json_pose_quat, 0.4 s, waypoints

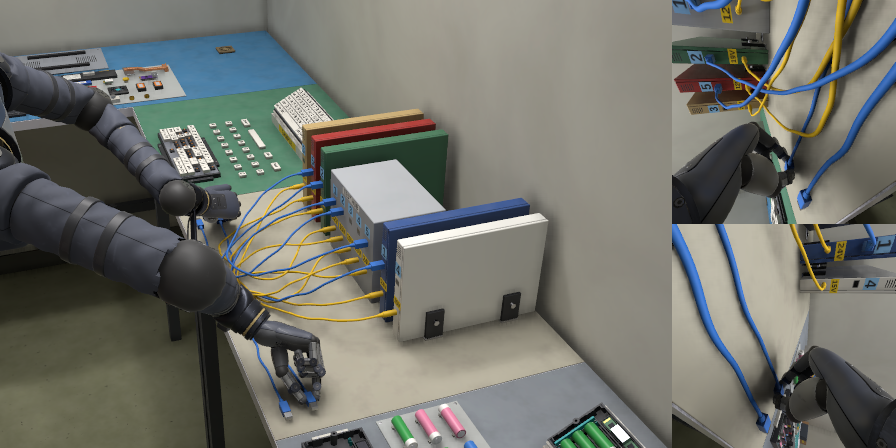R 513 -337 18, 3 -76 -66, 100 4 0, 1, tips 15 35 124, 16 58 126, 6 44 67, -10 40 59, -21 40 54. L 514 288 18, 3 75 -66, -100 4 0, 0, tips 15 -36 124, 18 -59 127, 6 -44 66, -10 -40 59, -21 -40 53. Base. Camera 167 -1375 983, 31 81 -50, 94 -35 1
{"right": {"position": [0.513, -0.337, 0.018], "rotation": [0.299, 0.630, 0.657, -0.288], "gripper": 0.001, "thumb": [0.015, 0.035, 0.124], "index": [0.016, 0.058, 0.126], "middle": [0.006, 0.044, 0.067], "ring": [-0.010, 0.040, 0.059], "little": [-0.021, 0.040, 0.054]}, "left": {"position": [0.514, 0.288, 0.018], "rotation": [0.298, -0.630, 0.657, 0.287], "gripper": 0.000, "thumb": [0.015, -0.036, 0.124], "index": [0.018, -0.059, 0.127], "middle": [0.006, -0.044, 0.066], "ring": [-0.010, -0.040, 0.059], "little": [-0.021, -0.040, 0.053]}, "base": [0.000, 0.000, 0.000]}

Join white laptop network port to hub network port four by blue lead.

{"right": {"position": [0.487, -0.334, 0.061], "rotation": [0.320, 0.570, 0.711, -0.259], "gripper": 0.000, "thumb": [0.016, 0.044, 0.122], "index": [0.018, 0.048, 0.123], "middle": [0.006, 0.045, 0.063], "ring": [-0.010, 0.042, 0.057], "little": [-0.021, 0.041, 0.051]}, "left": {"position": [0.489, 0.286, 0.061], "rotation": [0.319, -0.570, 0.712, 0.256], "thumb": [0.017, -0.044, 0.122], "index": [0.017, -0.048, 0.123], "middle": [0.006, -0.045, 0.063], "ring": [-0.010, -0.042, 0.056], "little": [-0.021, -0.040, 0.052]}}
